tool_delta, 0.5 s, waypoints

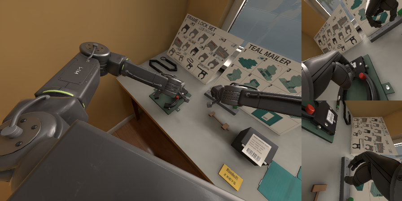R 349 492 327, 39 92 2, -5 0 100, 24, tips 13 21 104, 20 57 105, 6 57 105, -8 34 55, -18 33 50. L 154 498 368, 7 99 10, -56 12 -82, 0, tips 17 -37 67, 15 -41 104, 5 -37 63, -8 -34 56, -19 -32 50. Base. Camera 1367, 0 84 54, 100 0 0

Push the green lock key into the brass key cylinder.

R500500500500500500499t500500500i500499500m500499501r500500499l500500500 L500500500500500500547t496536538i502456501m499463542r500501501l499500501 B500500500
